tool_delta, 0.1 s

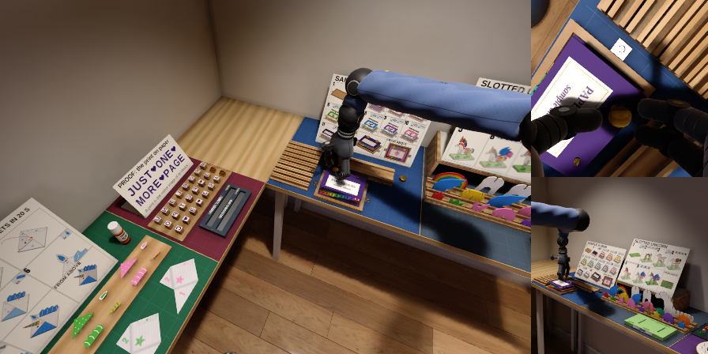R 272 743 685, 1 100 0, -20 1 98, 34, tips 0 -29 158, 15 27 160, -15 27 160. Base. Camera 1586, 0 75 66, 100 0 0

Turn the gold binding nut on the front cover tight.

R499500500500500452501t500500500i500500500m500500500 B500500500
